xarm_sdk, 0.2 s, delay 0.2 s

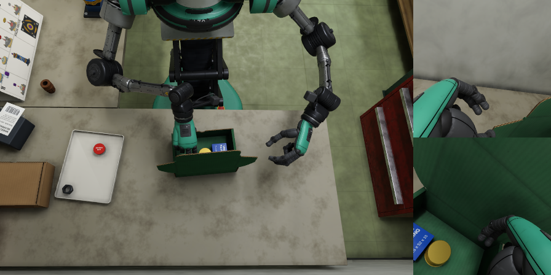R 506 -53 106, 2 1 -100, 100 3 2, 57, tips 15 11 124, 23 83 126, 6 82 125, -10 40 66, -21 39 60. L 575 195 225, 9 -82 -57, -100 -8 -4, 31, tips 15 -24 124, 23 -70 125, 6 -70 125, -10 -40 66, -22 -39 59. Base. Camera 831 -54 1111, -33 5 -94, 7 100 3
right.set_servo_cartesian([506.4, -53.3, 106.4, 178.8, -0.4, 91.6])
right.set_gripper_position(503)
right.move_thumb(14.8, 10.8, 124.5)
right.move_index(23.3, 82.8, 125.6)
right.move_middle(6.1, 82.4, 125.3)
right.move_ring(-9.7, 40.0, 65.6)
right.move_little(-21.5, 39.4, 59.5)
left.set_servo_cartesian([574.7, 195.4, 224.8, -175.7, -55.0, -88.8])
left.set_gripper_position(276)
left.move_thumb(15.3, -23.6, 124.0)
left.move_index(23.4, -69.9, 125.5)
left.move_middle(6.3, -69.7, 125.2)
left.move_ring(-9.9, -40.2, 66.0)
left.move_little(-21.7, -39.0, 59.3)
base.move(0.0, 0.0, 0.0)

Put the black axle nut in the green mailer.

right.set_servo_cartesian([505.8, -153.4, 109.7, 179.0, -0.4, 91.6])
right.set_gripper_position(505)
right.move_thumb(14.9, 10.5, 124.5)
right.move_index(23.2, 82.7, 125.6)
right.move_middle(6.0, 82.2, 125.2)
right.move_ring(-9.7, 39.7, 65.2)
right.move_little(-21.3, 39.0, 59.2)
left.set_servo_cartesian([574.5, 195.0, 225.0, -175.7, -55.0, -88.8])
left.set_gripper_position(275)
left.move_thumb(15.4, -23.4, 124.0)
left.move_index(23.6, -69.6, 126.0)
left.move_middle(6.3, -70.3, 125.9)
left.move_ring(-10.4, -40.2, 66.3)
left.move_little(-21.5, -39.1, 59.2)
